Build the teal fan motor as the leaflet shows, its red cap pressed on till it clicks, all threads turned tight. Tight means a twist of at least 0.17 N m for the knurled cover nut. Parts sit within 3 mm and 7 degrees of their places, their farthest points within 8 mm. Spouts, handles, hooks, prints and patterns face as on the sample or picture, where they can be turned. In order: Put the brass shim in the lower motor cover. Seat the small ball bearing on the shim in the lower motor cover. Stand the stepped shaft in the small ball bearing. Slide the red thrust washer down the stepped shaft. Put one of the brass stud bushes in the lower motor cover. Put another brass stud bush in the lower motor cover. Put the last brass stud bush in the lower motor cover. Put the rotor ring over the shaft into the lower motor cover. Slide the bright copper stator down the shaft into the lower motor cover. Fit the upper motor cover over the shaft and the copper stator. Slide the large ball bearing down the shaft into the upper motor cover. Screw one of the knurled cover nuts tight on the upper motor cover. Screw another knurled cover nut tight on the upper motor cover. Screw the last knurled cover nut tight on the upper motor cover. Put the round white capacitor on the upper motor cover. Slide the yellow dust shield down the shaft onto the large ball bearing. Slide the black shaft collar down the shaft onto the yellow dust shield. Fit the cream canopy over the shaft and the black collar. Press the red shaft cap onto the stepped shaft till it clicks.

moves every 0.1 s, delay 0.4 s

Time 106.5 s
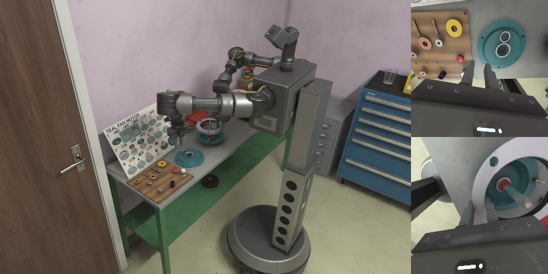C534 R521761658499600501422499563024e546660704 L462753603500600500581500558023e459657549

R500502500502500502500
R500506500502500503500
R500510499
R500513500
R500514500
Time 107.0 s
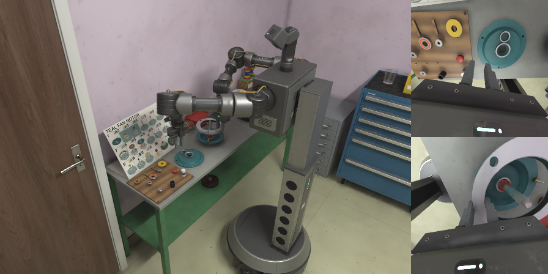C534 R521761658499600501422498563024e546660704 L462753603500600500581500558023e459657549

R500513500
R500510500
R500507500
hold
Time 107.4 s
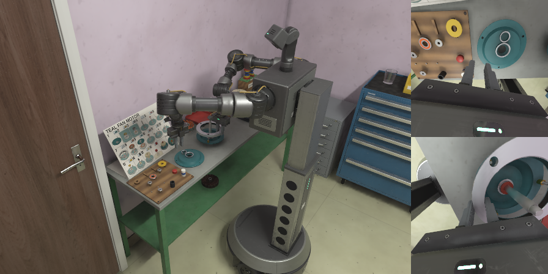C534 R521767658498600502422497563024e546664703 L462753603500600500581500558023e459657549

hold
hold
hold
R500498500502500502500
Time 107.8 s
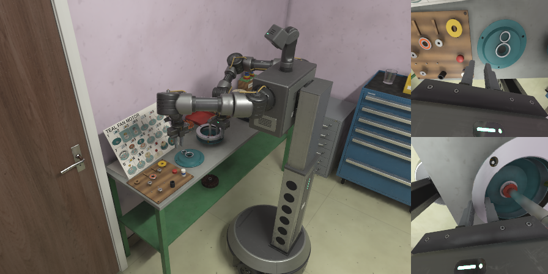C534 R521772658498600502422497563024e546669702 L462753603500600500581500558023e459657549

R500500500
R501502500
R501503500
R500504500501500502500
R500504500
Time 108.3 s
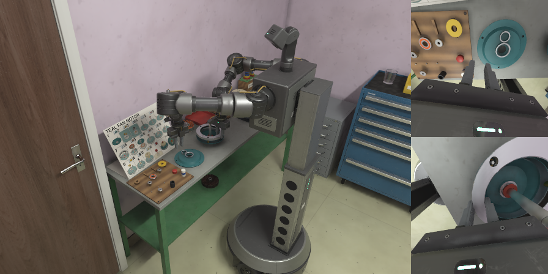C534 R521772658497600503422496563024e546669702 L462753603500600500581500558023e459657549

R500503501
R500503501
R500503500
R500503500
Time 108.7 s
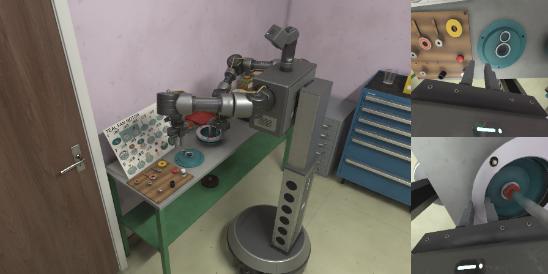C534 R521775658497600502422496563024e546671702 L462753603500600500581500558023e459657549

R500501500
hold
hold
R500498500
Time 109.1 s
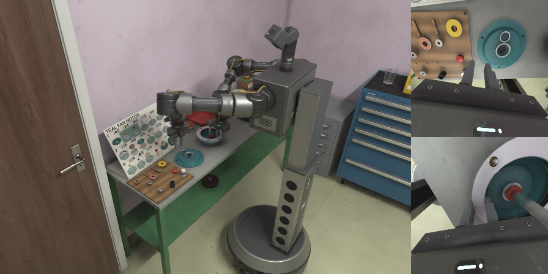C534 R522777658497600502422496563024e546673701 L462753603500600500581500558023e459657549

hold
hold
hold
R501497500
hold
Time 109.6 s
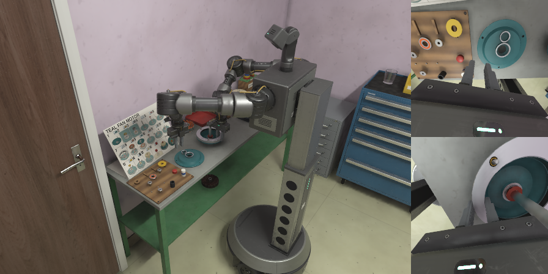C534 R522777658497600502422496563024e546673701 L462753603500600500581500558023e459657549

hold
hold
R500500500500500500512
hold
hold
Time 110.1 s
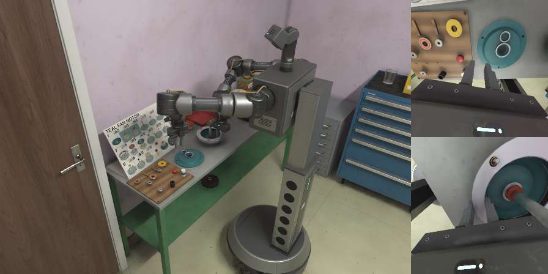C534 R522777658497600502422496563024e546673701 L462753603500600500581500558023e459657549

hold
R500500500
hold
hold
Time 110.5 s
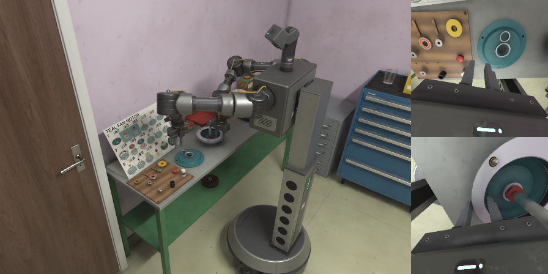C534 R522777658498600502422497563036e546673702 L462752603500600500581500558023e459657549

hold
R500494500
R500486500
R500473500
R501461500
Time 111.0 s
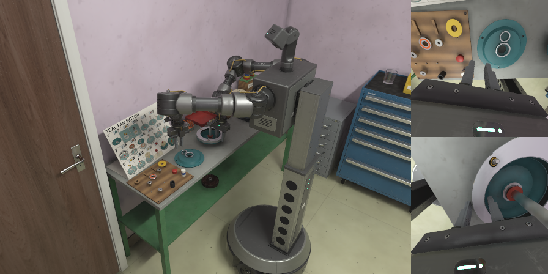C534 R522777658497600502422496563036e546673701 L462753603500600500581500558023e459657549

R500453502
R498452507
R492459517500504499500
R486470527499508499506
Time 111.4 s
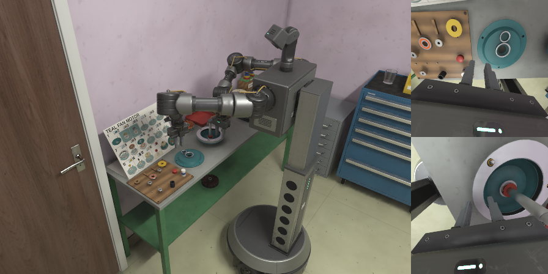C534 R522769658497600502422496563036e546668702 L462753603500600500581500558023e459657549

R480484537499512499500
R476495544499514499500
R476502546499514499500
R476505545499513499500
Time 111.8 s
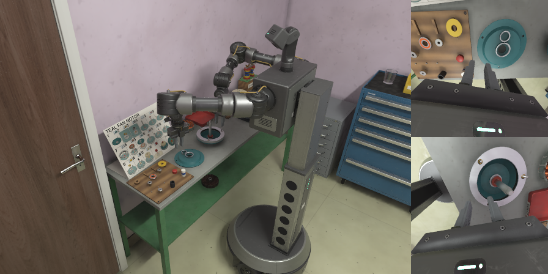C534 R519750663497600502425496566036e548653706 L462752603500600500581500558023e459657549

R476505545500512500500
R476506544500512500500
R479510538500511500500
R484514530500509500500
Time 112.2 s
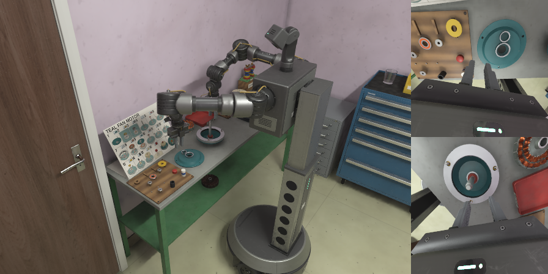C534 R509748681499600501439499579042e553651714 L462753603500600500581500558023e459657549

R491516517500505500500
R496515507
R499509501
hold
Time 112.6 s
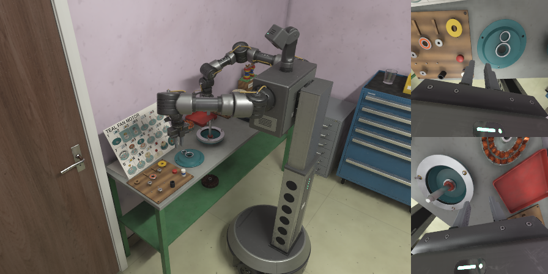C534 R500752698500600500453500589042e553656715 L462752603500600500581500558023e459657549

hold
hold
hold
R501500502 L500500500 B500500501
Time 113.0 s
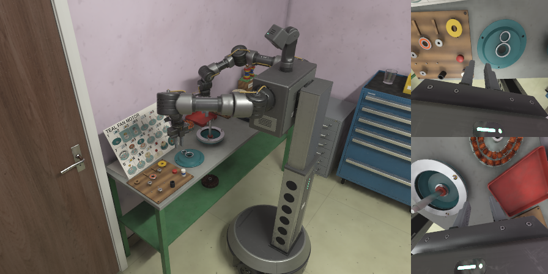C534 R498757702500600500456500590042e552660714 L462753603500600500581500558023e459657549

R502500502500501500500 L500500498 B500500503
R502500502 L500500496500499500500 B500500506
R502500502 L500500495 B500500509
R504499503500501500500 L500500494500499500500 B500500510
R506499505500502500500 L500500495500499500500 B500500512
